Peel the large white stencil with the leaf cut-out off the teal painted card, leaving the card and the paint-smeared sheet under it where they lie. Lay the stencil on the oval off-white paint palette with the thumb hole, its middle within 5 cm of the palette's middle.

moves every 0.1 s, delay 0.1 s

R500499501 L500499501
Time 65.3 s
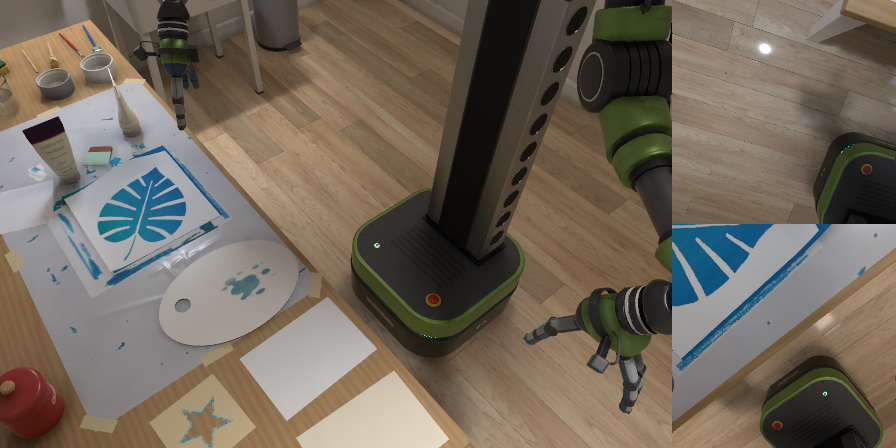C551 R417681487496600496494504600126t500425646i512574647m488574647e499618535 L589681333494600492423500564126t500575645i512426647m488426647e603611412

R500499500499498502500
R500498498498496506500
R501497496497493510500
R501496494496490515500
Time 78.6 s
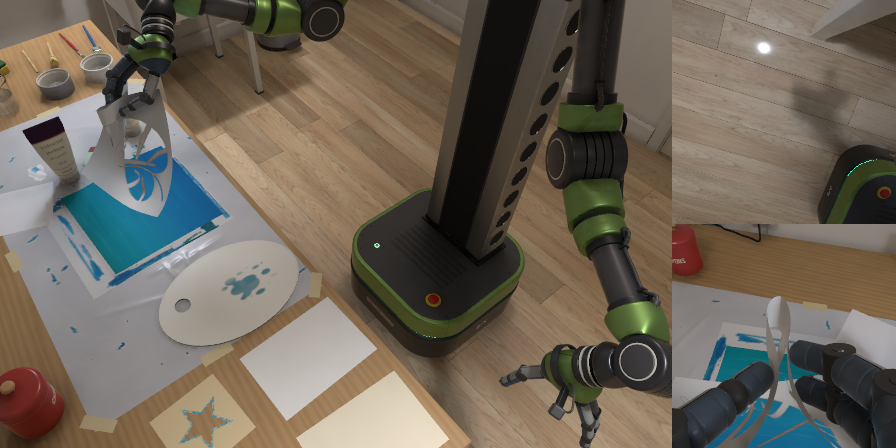C551 R395659457445558440421488560010t500486645i512512646m488513646e489652530 L589721333494600492423500564126t500575645i512426647m488426647e603651412

hold
hold
hold
hold
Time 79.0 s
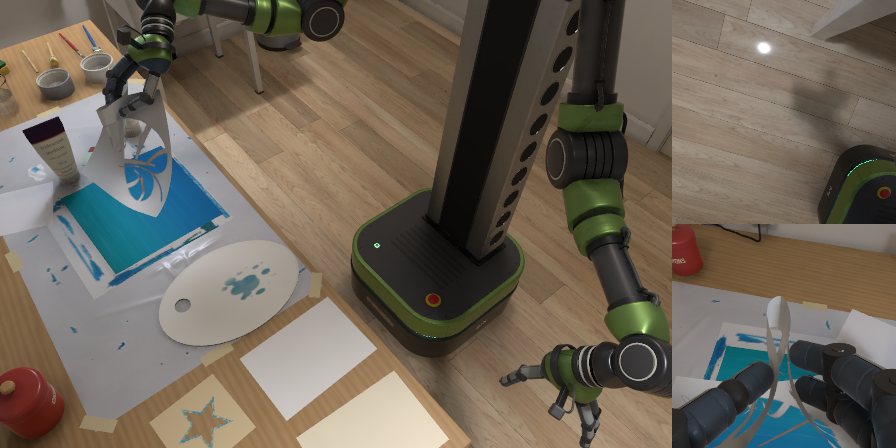C551 R395659457445558440421488560010t500486645i512512646m488513646e489652530 L589721333494600492423500564126t500575645i512426647m488426647e603651412

hold
hold
hold
R504497495
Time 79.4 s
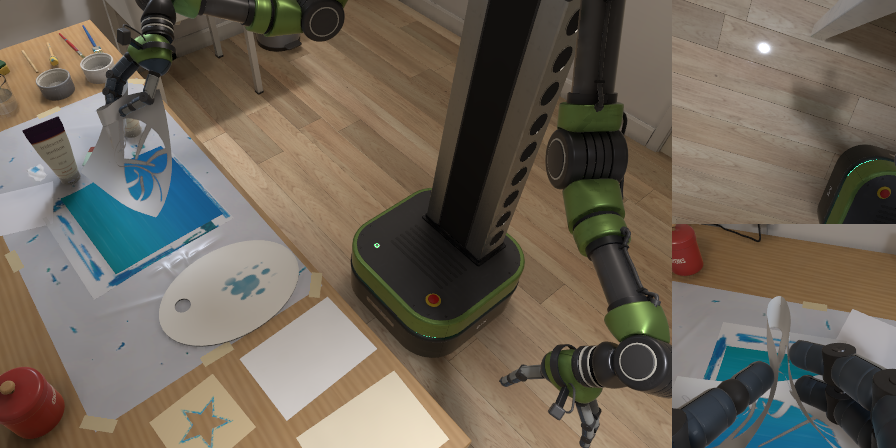C551 R395659457445558440421488560010t500486645i512512646m488513646e489652530 L589721333494600492423500564126t500575645i512426647m488426647e603651412

R508495486500501499500
R514494475
R518495466499501499500
R522496458499502499500
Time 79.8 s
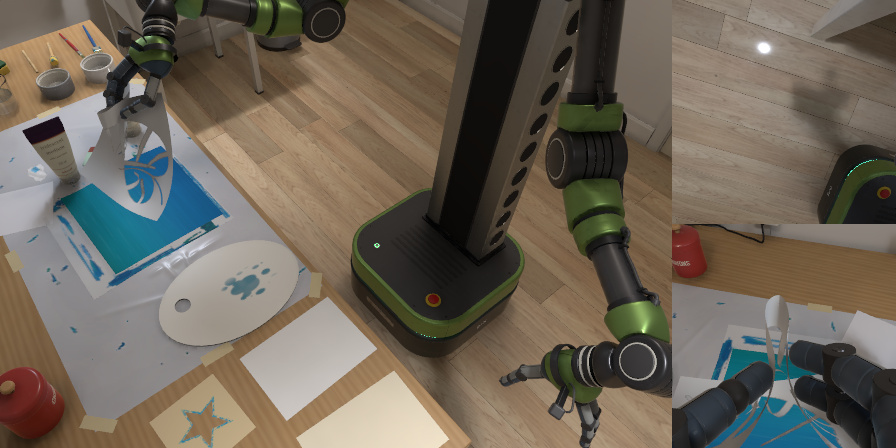C551 R398658452445559440422489561010t500486645i512512646m488513646e489652529 L589721333494600492423500564126t500575645i512426647m488426647e603651412

R525496452
R527496449499503499500
R528497448
R528498447499502499500
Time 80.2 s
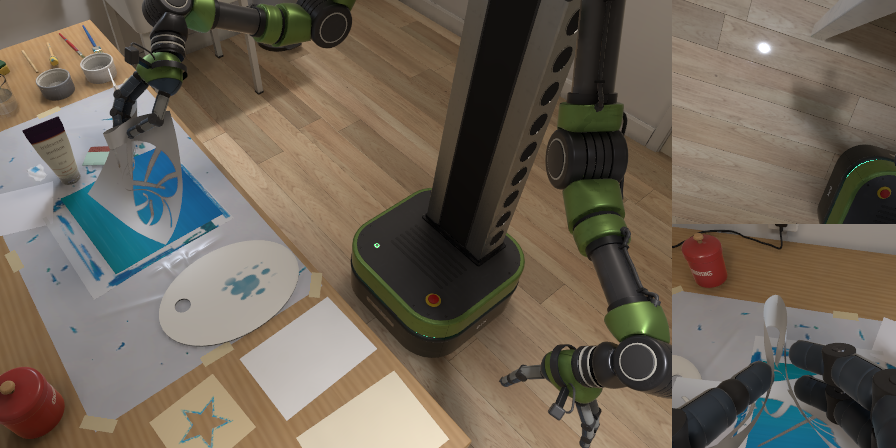C551 R406657436444559441423490563010t500486645i512512646m488513646e493652523 L589721333494600492423500564126t500575645i512426647m488426647e603651412

R528499448499502499500
R528499448499503499500
R528500448
R528500448498502499500
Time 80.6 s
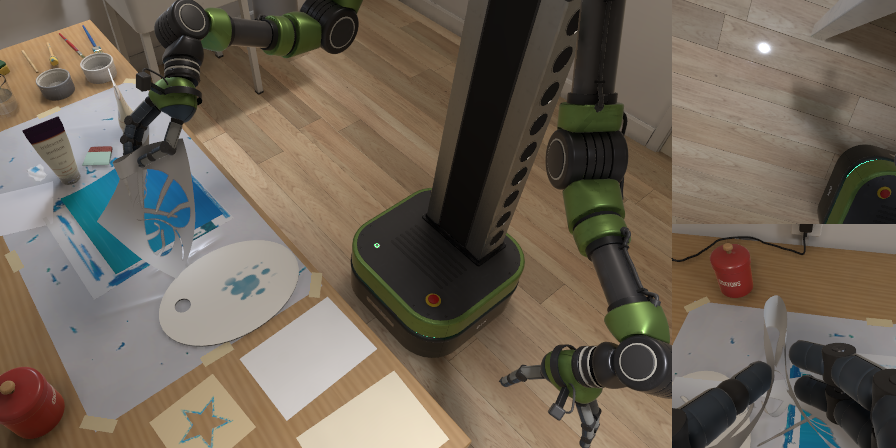C551 R415657417443559443425491565010t500486645i512512646m488513646e496650515 L589721333494600492423500564126t500575645i512426647m488426647e603651412

R529502449498502499500
R530505450499502499500
R531507453499502499500
R530515463
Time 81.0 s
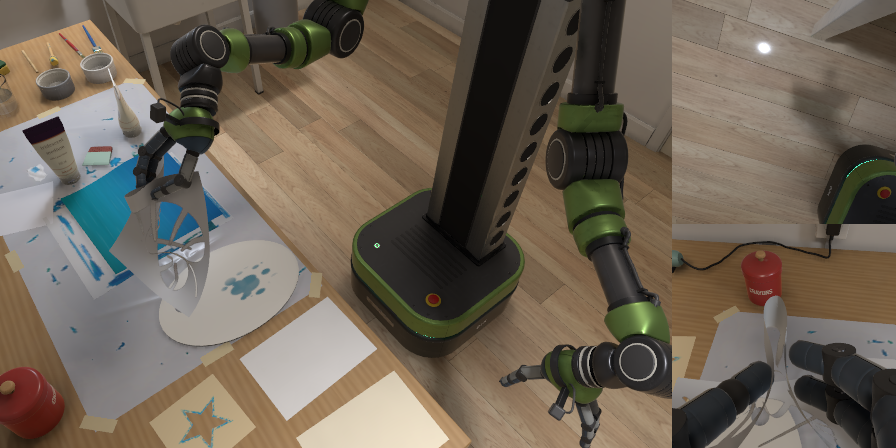C551 R425658399442559444427493568010t500486645i512512646m488513646e498648506 L589721333494600492423500564126t500575645i512426647m488426647e603651412

R528522476499501500500
R522527492
R518527505
R520519516
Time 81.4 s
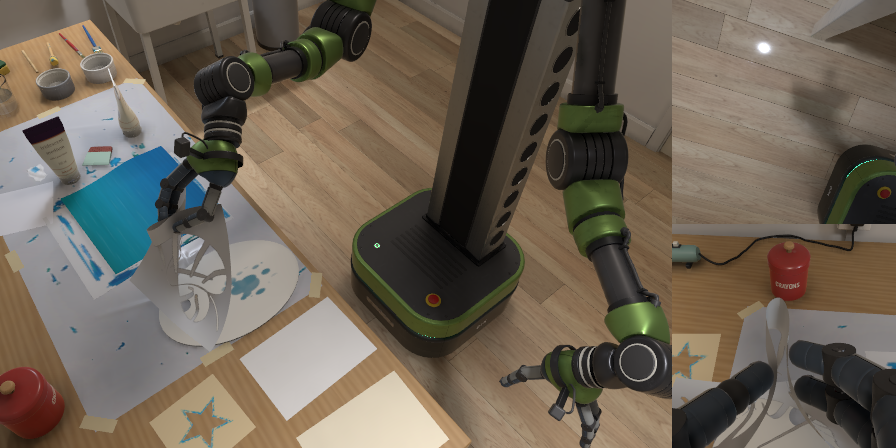C551 R435665388442559444428494569010t500486645i512512646m488513646e502647502 L589721333494600492423500564126t500575645i512426647m488426647e603651412

R525513524
R532510531
R538513537
R541519539
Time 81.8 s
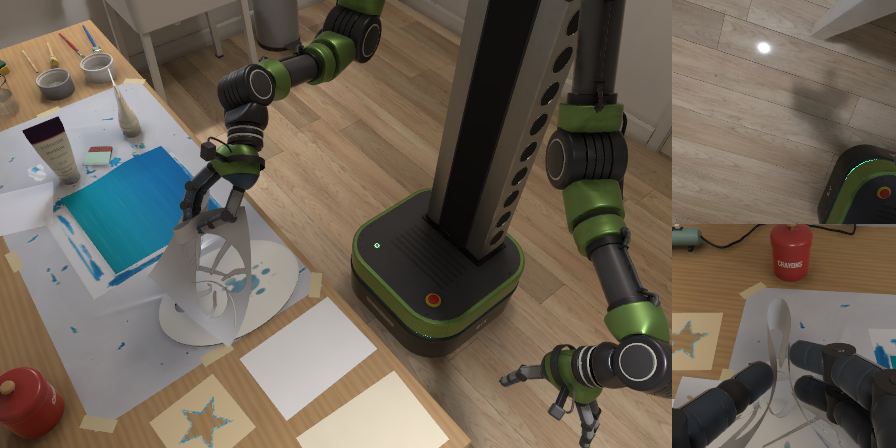C551 R443671395442559444428494569010t500486645i512512646m488513646e509653510 L589721333494600492423500564126t500575645i512426647m488426647e603651412

R540524539
R537531537
R534537534
R529544528
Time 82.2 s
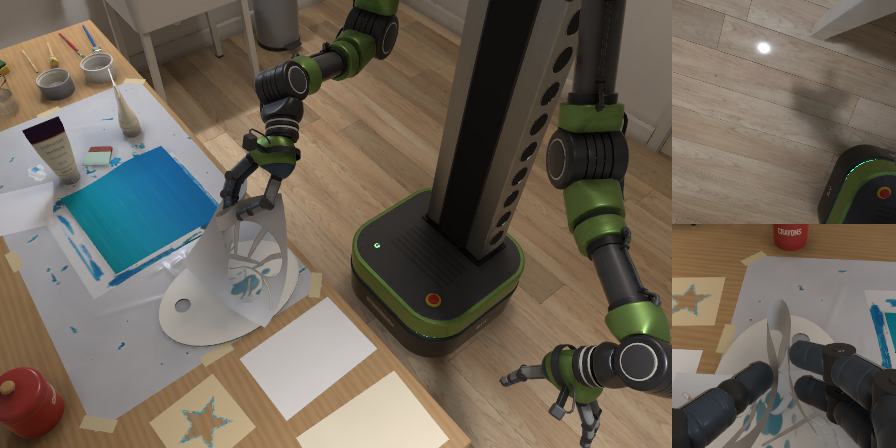C551 R457679408442559444428494569010t500486645i512512646m488513646e520661525 L589721333494600492423500564126t500575645i512426647m488426647e603651412

R523550522
R516556516
R511558511
R506553507
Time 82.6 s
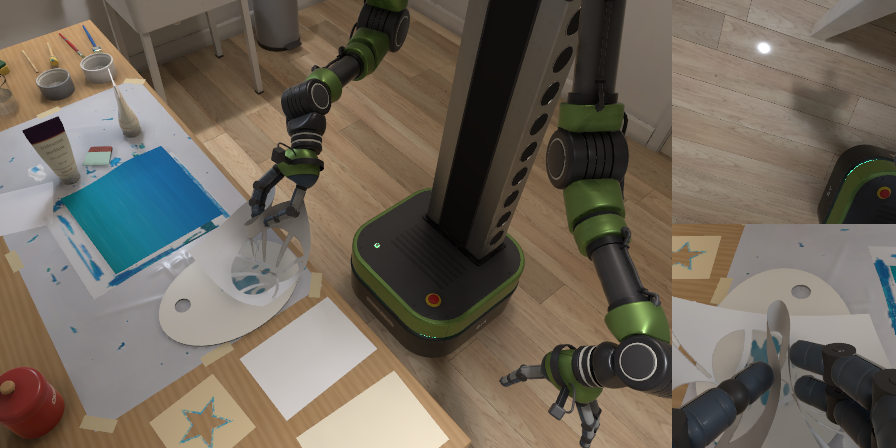C551 R466696416442559444428494569010t500486645i512512646m488513646e527664536 L589721333494600492423500564126t500575645i512426647m488426647e603651412

R503547505
R501537503
R500530502
R500521501
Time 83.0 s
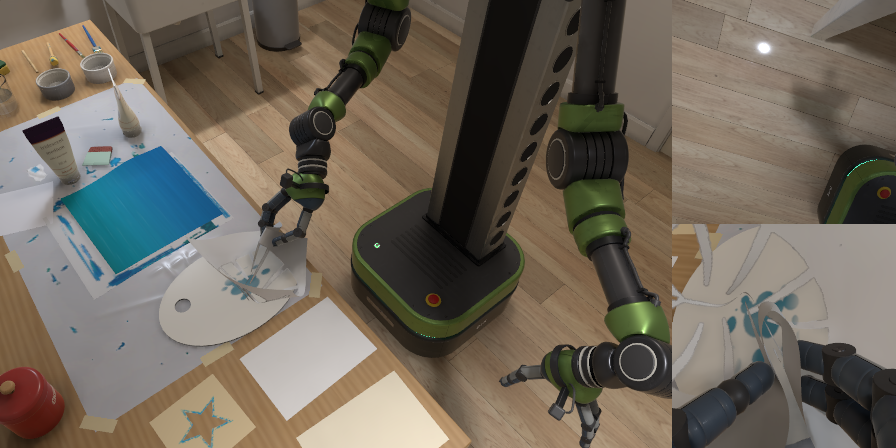C551 R467713418442559444428494569010t500486645i512512646m488513646e527664536 L589721333494600492423500564126t500575645i512426647m488426647e603651412

R500515501
R500508501
hold
hold
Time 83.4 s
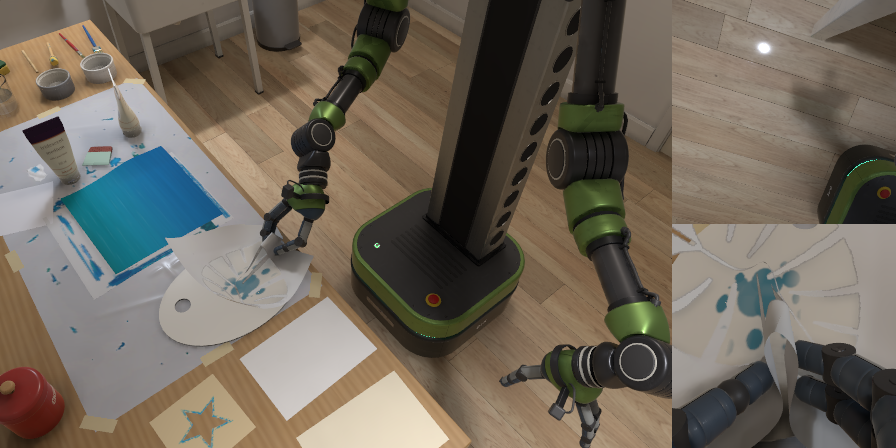C551 R467720418442559444428494569010t500486645i512512646m488513646e526664535 L589721333494600492423500564126t500575645i512426647m488426647e603651412

hold
hold
hold
hold
